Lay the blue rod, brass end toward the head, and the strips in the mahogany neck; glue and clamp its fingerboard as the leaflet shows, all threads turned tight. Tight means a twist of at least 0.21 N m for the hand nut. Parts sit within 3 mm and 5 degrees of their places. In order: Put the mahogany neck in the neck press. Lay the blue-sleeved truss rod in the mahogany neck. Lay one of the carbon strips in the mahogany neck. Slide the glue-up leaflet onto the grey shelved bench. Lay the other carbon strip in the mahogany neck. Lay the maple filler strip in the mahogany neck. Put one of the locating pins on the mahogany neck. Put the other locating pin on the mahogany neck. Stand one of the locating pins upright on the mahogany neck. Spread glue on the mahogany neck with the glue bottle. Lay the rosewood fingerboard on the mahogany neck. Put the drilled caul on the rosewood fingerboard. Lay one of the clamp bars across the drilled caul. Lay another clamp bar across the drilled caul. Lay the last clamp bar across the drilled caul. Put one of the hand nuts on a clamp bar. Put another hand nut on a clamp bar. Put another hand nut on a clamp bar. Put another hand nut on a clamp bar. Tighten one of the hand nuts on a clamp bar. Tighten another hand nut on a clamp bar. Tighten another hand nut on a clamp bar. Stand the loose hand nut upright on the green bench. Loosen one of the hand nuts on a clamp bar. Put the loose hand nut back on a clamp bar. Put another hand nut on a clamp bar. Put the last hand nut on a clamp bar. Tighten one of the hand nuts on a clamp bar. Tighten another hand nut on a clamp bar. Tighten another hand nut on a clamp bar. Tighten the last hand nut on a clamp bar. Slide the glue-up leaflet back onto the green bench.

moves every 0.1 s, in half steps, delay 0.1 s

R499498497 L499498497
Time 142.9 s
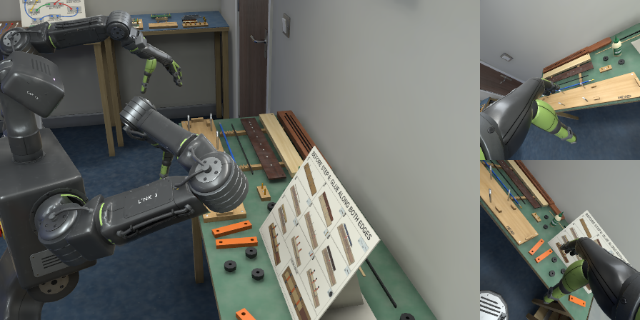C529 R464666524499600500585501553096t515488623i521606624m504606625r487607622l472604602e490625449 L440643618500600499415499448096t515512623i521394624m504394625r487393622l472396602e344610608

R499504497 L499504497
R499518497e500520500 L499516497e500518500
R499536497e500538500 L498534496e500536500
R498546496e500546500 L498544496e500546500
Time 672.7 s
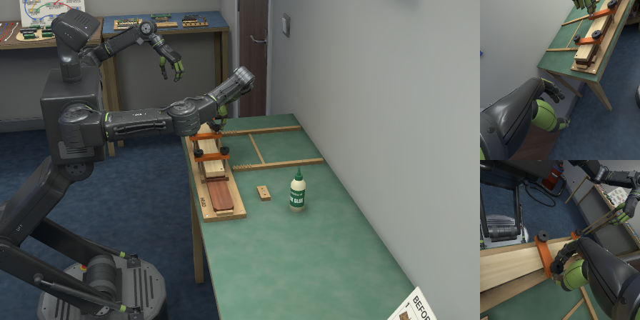C529 R478702674500600498419501559023t515529624i523568625m506566625r490543556l478542551e457663603 L425693774500600500408500540037t515479624i523427625m506427625r490460566l478461560e338677781

R500502496
R501502498
R500502500
R500502500
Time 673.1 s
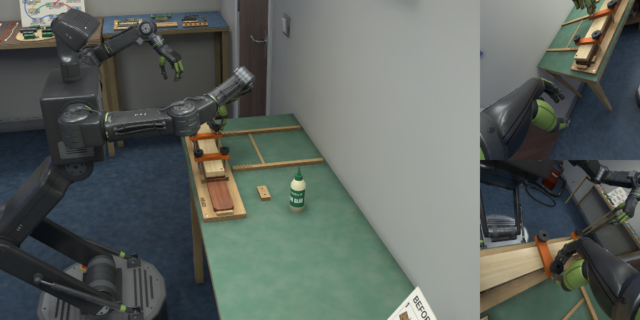C529 R478702674500600498419501559023t515529624i523568625m506566625r490543556l478542551e457663603 L425693774500600500408500540037t515479624i523427625m506427625r490460566l478461560e338677781

R497502501
hold
R494500498
Re499494497
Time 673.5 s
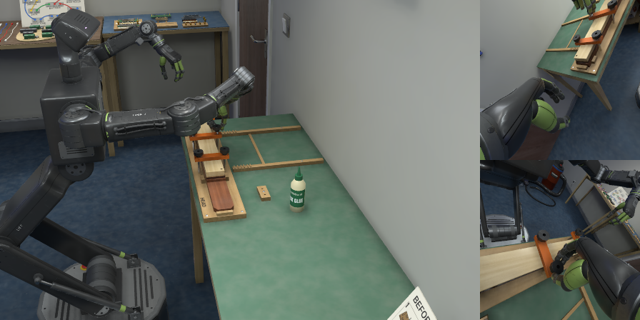C529 R478702674500600498419501559023t514528624i523567625m506566625r490543556l478542551e457664604 L426693774500600500408500540037t515479624i523427625m506427625r490460566l478461560e338677781

R495500497500500500500
R496500495
hold
R499500497
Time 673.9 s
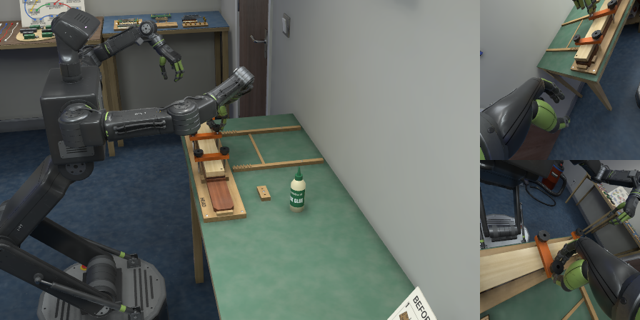C529 R478702674500600497420502559023t514528624i523567625m506566625r490543556l478542551e457662603 L425693774500600500408500540037t515479624i523427625m506427625r490460566l478461560e337676781

R498500499
R497500501
R497502501
Rt504525492i499486496
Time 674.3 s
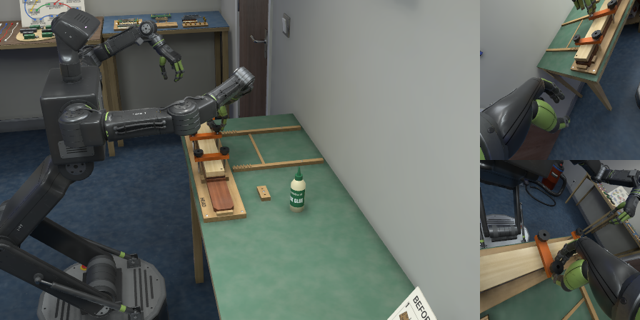C529 R478702674500600497420502559023t514528624i523567625m506566625r490543556l478542551e457663603 L425693774500600500408500540037t515479624i523427625m506427625r490460566l478461560e337676781

R497502498
hold
hold
Rt503525492i498488496m499491496
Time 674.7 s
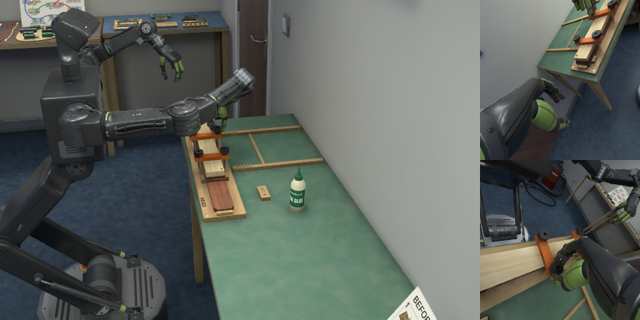C529 R478703674500600498420502559024t514527624i524566625m507565624r490543556l478542551e457663603 L426693774500600500408500540037t515479624i523427625m506427625r490460566l478461560e337676781

Rt503522493i498490497m499492497
R497500498t503520494i499491497m499494497
R497502498500508500500t503518495i499492498m500495498
R496502495503546499500t503516496i499493498
R495502492506588499500m500496499e498498395
R495502492504606498500t503515496i499494498e489482389
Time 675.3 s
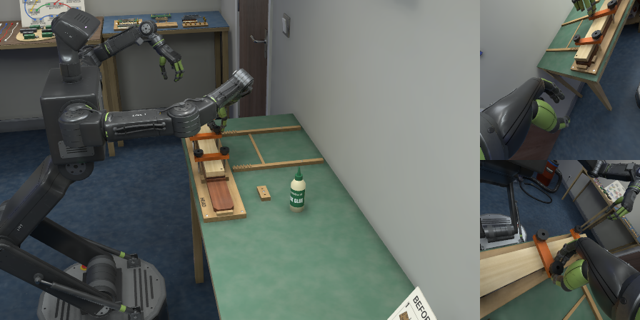C529 R478704674500600498428502570024t514526624i524566625m506565624r490543556l478542551e458664598 L425693774500600500408500540037t515479624i523427625m506427625r490460566l478461560e337676781

R496502495503606499500e483462414
R495502497502596501500t505514497e480446438
R495502497502586501500
R497502498502582501500t505513497
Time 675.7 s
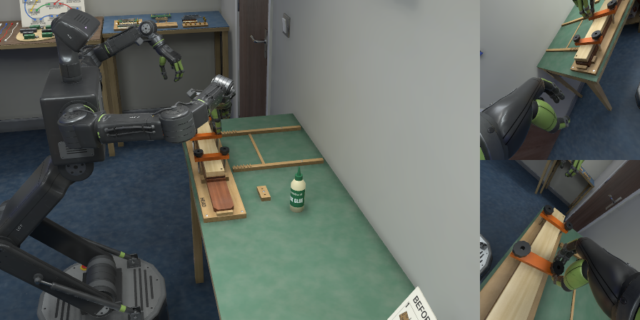C529 R478704674501600499496501600024t513527624i524566625m506566625r490543556l478542551e455656579 L425693773500600500408500540037t515479624i523427625m506427625r490460566l478461560e338677781

R495502497502580501500e481434500
R495502497502576501500i499494499
R495502497500576500500t505513497e490454524
R495502497500586500500e506494532
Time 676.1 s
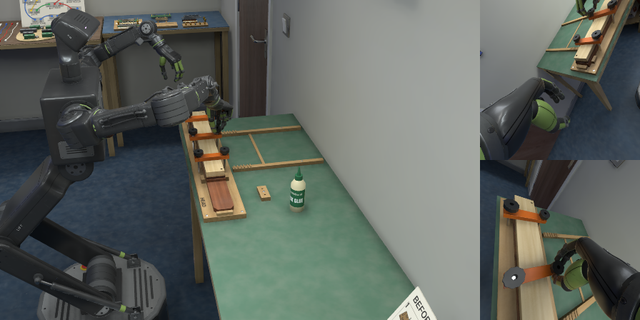C529 R478704673500600499552501585024t513527624i524567625m506566625r490543556l478542551e451643578 L425693774500600500408500540037t515479624i523427625m506427625r490460566l478461560e338677781

R497502498500596500500e514510549
R497502498500604500500
R497502498500610500500
R498502499498616499500
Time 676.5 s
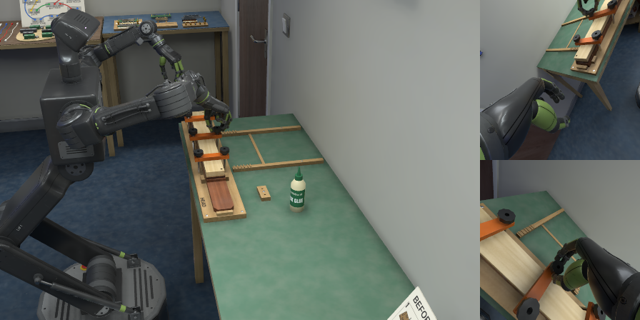C529 R478704673499600500594501533024t515528624i524568625m506567625r490543556l478542551e452641588 L425693773500600500408500540037t515479624i523427625m506427625r490460566l478461560e338677781

R498502499498616499500e493492612
R499502497498616499500e486492609
R499502497498616499500
R499500497500616500500e500556583
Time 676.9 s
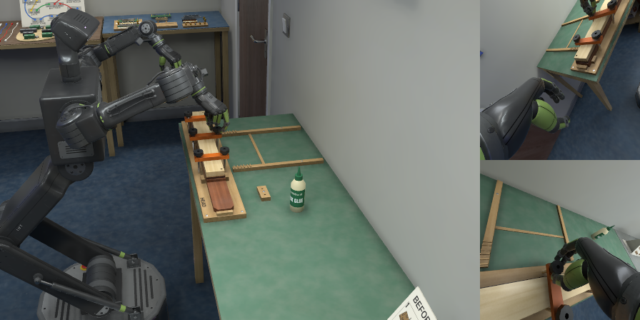C529 R478704673500600500587500451024t515527624i524567625m506566625r490543556l478542551e451639610 L425693774500600500408500540037t515479624i523427625m506427625r490460566l478461560e338676781

R500502496500616500500t503512497m500496499
R500504493499616502500t501506499i499496499m500498499e479522579
R499502494497616501500t500501500i500501500m500501500e459488588
R500498496498586499500t500499500i500503500m500503500e464488565
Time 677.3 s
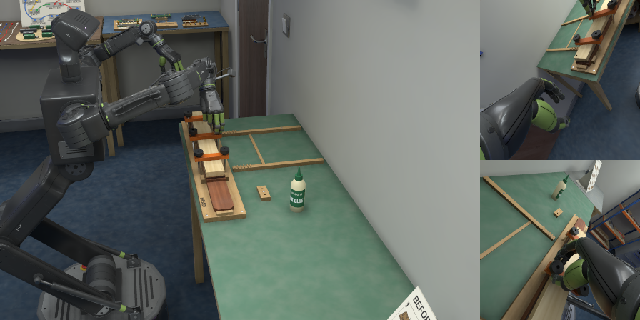C529 R477704673499600500521500402025t515526624i524567625m506565624r490543556l478542551e449647627 L425693774500600500408500540037t515479624i523427625m506427625r490460566l478461560e338676781

R500496496501542498500t501497499i500506500m500506500
R502496494501512498500t502497500m500505500
Rt501498500i500502500
hold
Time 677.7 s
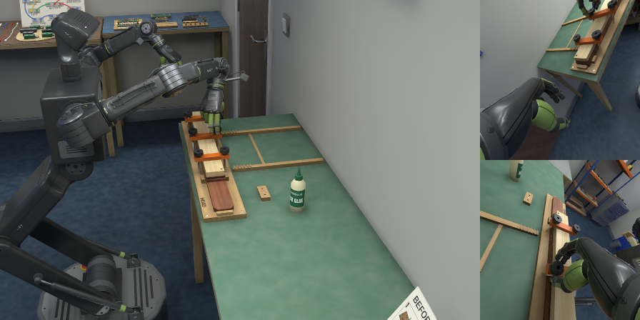C529 R478704673500600500482500402034t515522624i524572625m506570624r490543556l478542551e444645634 L425693774500600500408500540037t515479624i523427625m506427625r490460566l478461560e338676781

R497500498500470500500e506498487
R497500498500422500500e523500456
R499498497500390500500e538516429
R502496497501384498500t500499500r500499502l500499501e533510421
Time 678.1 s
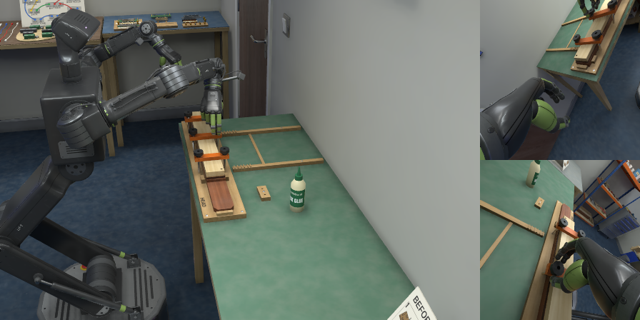C529 R477705673500600499509499400035t515522624i524572625m506571624r490543556l478542551e447645629 L425693774500600500408500540037t515479624i523427625m506427625r490460566l478461560e338677781

R502496497501384498500m500501501r500500504l501497503
R498496499500382500500i500501500r500499503l501498505
R498498499500382500500r500497504e510480409
R498498499500384500500r500498504
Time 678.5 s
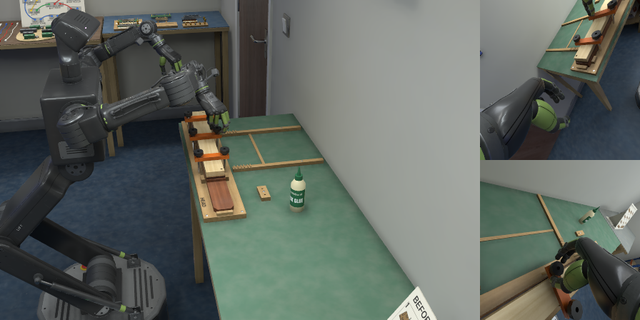C529 R478704673500600499582500443036t515521624i524572625m506572625r490542559l479539554e452644611 L425693774500600500408500540037t515479624i523427625m506427625r490460566l478461560e338677781

R498498496500384500500r500498504l500500502
R498500496500382500500r500500502e501520397
R499500497500390500500r500500502l500500502
R498500499502400501500
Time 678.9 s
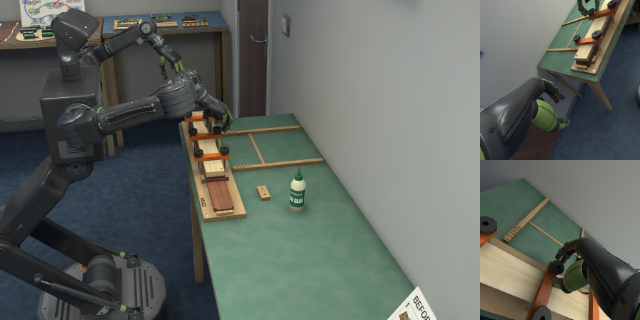C529 R478705673500600498596500527037t515521624i524573625m506572625r490539564l478539557e454645589 L425693774500600500408500540037t515479624i523427625m506427625r490460566l478461560e338676781

R498500499502408501500r500500502l501500502e496530446
R499498497502414501500
R499498497501418503500
R498500499501420503500
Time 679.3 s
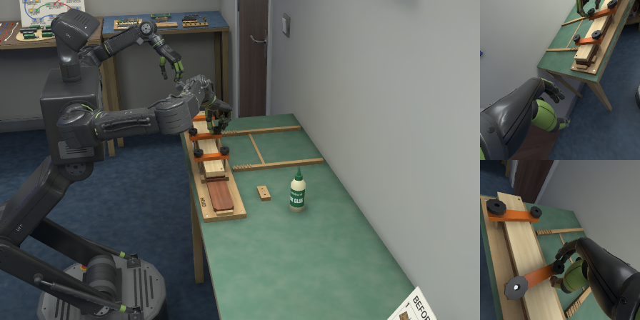C529 R478704673501600498555501583037t515521624i524573625m506572625r490540566l479539559e453651577 L425693774500600500408500540037t515479624i523427625m506427625r490460566l478461560e338677781

R500500500502418501500e510538511
R498500499502418501500
R498498499500416500500
R498500499500406500500
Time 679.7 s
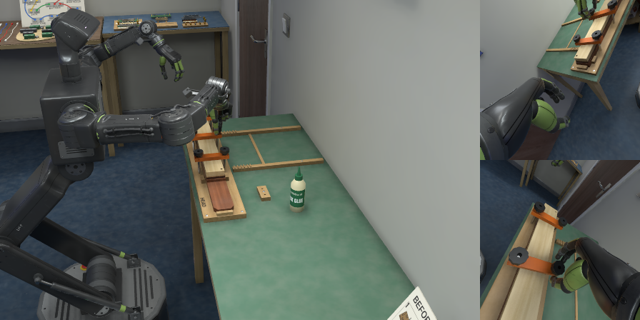C529 R478704674500600499498501600037t515521624i524573625m506572625r490540566l479539559e455660579 L425693774500600500408500540037t515479624i523427625m506427625r490460566l478461560e338676781

R499498497500394500500
R499498497500386500500e507510613
R497498498500388500500t500505500i500495500m501495500
R497498498501406498500i500491500
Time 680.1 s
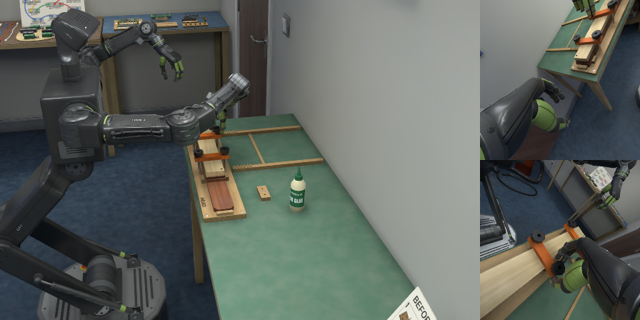C529 R478704674500600500429500571037t515521624i524573625m506572625r490540566l479539559e458666597 L425693774500600500408500540037t515479624i523427625m506427625r490460566l478461560e338677781

R497498498499426497500t500505500i500496500m500495500
R498498496497438498500t500499500i500496500m500495500e481482583
R498498496497446498500t500503499i499500500m500499499e481472575
R499496497498466499500t500509498i499497500m500497499r500501498l500500498
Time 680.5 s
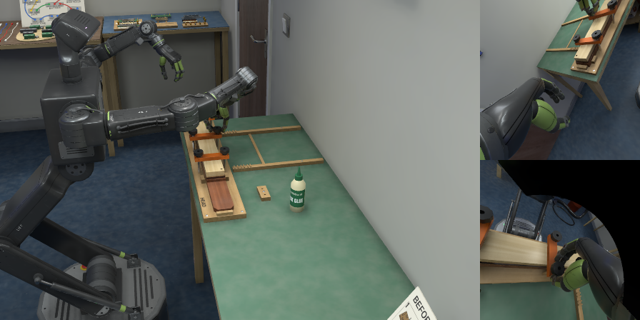C529 R477704674499600501402499518028t515523625i524566625m506566625r490540566l479539559e455664617 L425693774500600500408500540037t515479624i523427625m506427625r490460566l478461560e338677781

R499498497499500497500t501516497i499496499m500496498r500500497
R499498497499552497500i500495498r500500497l501500497e518500441
R499498497498596499500t499515496i500494498m499494498r500500497
R498498496500616500500m499493498r500500497l501501498e517498364
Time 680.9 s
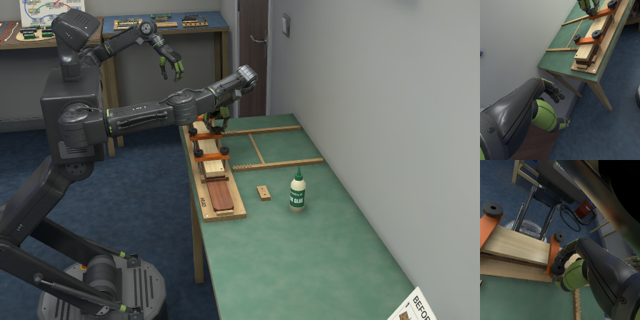C529 R478704674500600500402500520025t516526624i524565625m507566625r490540563l479539557e455662616 L425693774500600500408500540037t515479624i523427625m506427625r490460566l478461560e338677781

R499498497501620498500t501514497r500500497l500500498
R499498497501618498500t503513497r500500497l500500498e494478383
R499498497503614499500i498494499l500500498
R499496497503600499500r500501497l500501498e479450428
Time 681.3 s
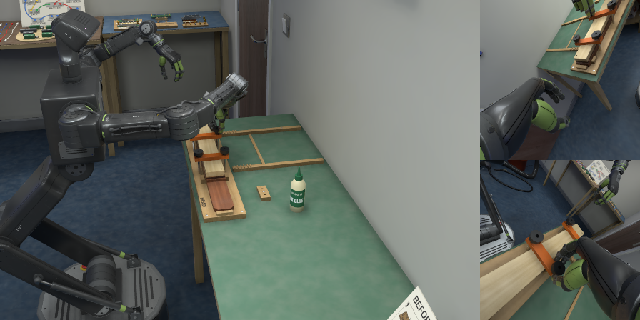C529 R478705674500600498451502587024t514526624i524565625m506566625r490540560l479540554e457660589 L425693773500600500408500540037t515479624i523427625m506427625r490460566l478461560e338677781

R499496497503588499500e476428456
R500498496501582498500
R500498496501578498500t503513497i499493498r500501499l500501499
R500498496501574498500
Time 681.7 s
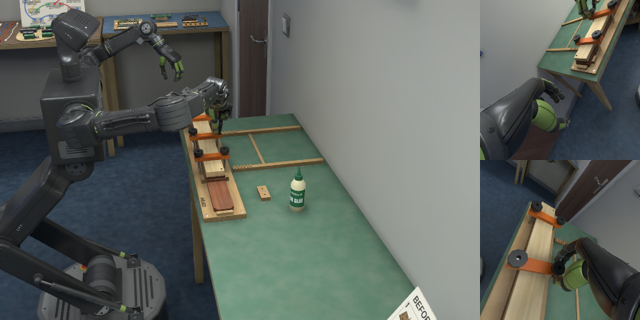C529 R478705674500600499518501598024t514526624i523566625m506566625r490541557l479540552e452647578 L425693774500600500408500540037t515479624i523427625m506427625r490460566l478461560e338677781

R500498496500574500500
R499498494500576500500r499501499l500501499e485450535
R499498494499578497500e501490532
R500498496499580497500e516520534
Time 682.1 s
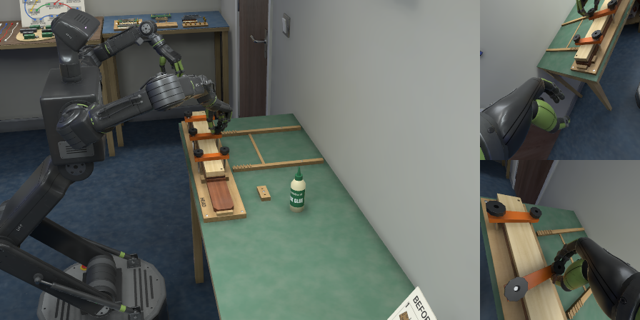C529 R478705673499600499567501574024t515527624i524566625m506566625r490542557l478542551e448634582 L425693774500600500408500540037t515479624i523427625m506427625r490460566l478461560e338676781

R500498496498592499500
R500498496498608499500
R500498496498616499500
R500496496498618499500
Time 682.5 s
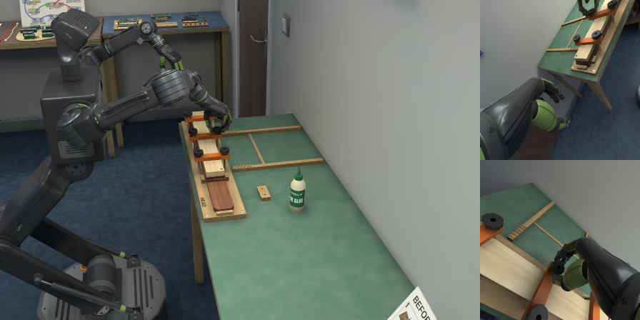C529 R478705673500600500599501514024t517527624i524566625m506566625r490542556l478542551e450634595 L425693774500600500408500540037t515479624i523427625m506427625r490460566l478461560e338676781

R499498494498620499500e488508608
R498498496500620500500
R498496496500618500500e508570581
R498496496500616500500t500512497i499494498m500495498r500501500
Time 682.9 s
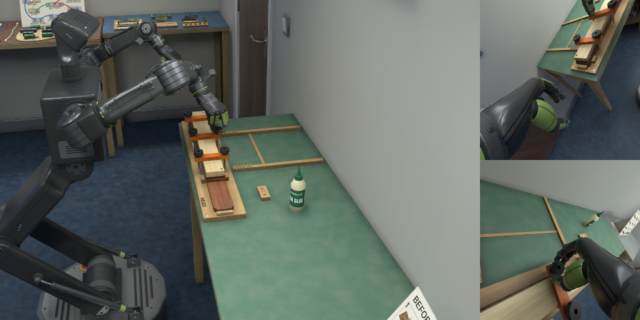C529 R478705673500600500573500432024t516526624i524565625m506565625r490542556l478542551e448636616 L425693774500600500408500540037t515479624i523427625m506427625r490460566l478461560e338677781

R497500493497614501500t500505499i499497499m500498499e485540576
R496500495497612501500t501500500i500501500m500501500r500499500e465504582
R497496498498578499500t501498500i500504500m500503500r500499500e468496558
R499494497501532498500t501496500i500505500m500506500
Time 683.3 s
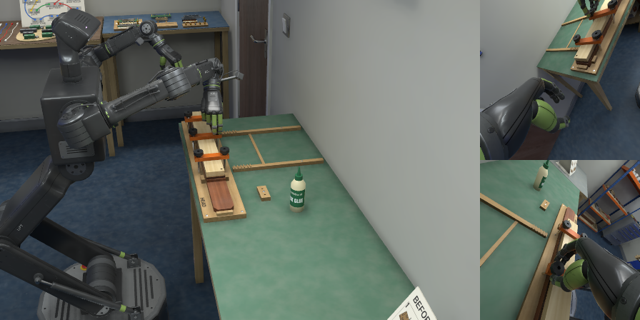C529 R477705673499600499496499400026t516524625i524566625m506565625r490542556l478542551e446646632 L426693774500600500408500540037t515479624i523427625m506427625r490460566l478461560e338677781

Rt500495500i500506500m500507500r500500503l500498503
Rt499498500r500499503l500499503
Rr500499507l500499503
R497500498500466500500l501498504e506496483
